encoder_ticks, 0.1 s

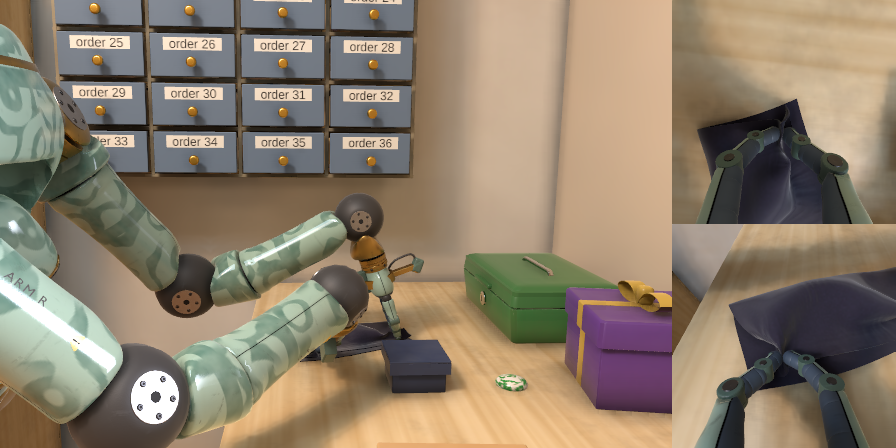R joints 42 -6 -50 73 63 -67 39, 367 202 13, -11 77 -63, 99 14 0, 0, tips 0 -6 98, 0 4 98. L joints 34 18 -2 89 18 -99 94, 482 256 15, 32 1 -95, 5 -100 0, 0, tips 0 3 97, 0 -8 97. Torso joints 389. Camera 346 -538 299, 6 99 -16, 100 -6 1
2526,1976,1482,2874,2766,1281,2487,0,0,-6,98,0,4,98,2436,2255,2023,3057,2248,918,3120,0,0,3,97,0,-8,97,389

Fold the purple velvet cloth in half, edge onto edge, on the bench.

2524,1978,1481,2872,2764,1283,2484,0,0,6,92,0,-13,89,2434,2254,2022,3053,2247,925,3119,0,0,-15,85,0,19,80,389
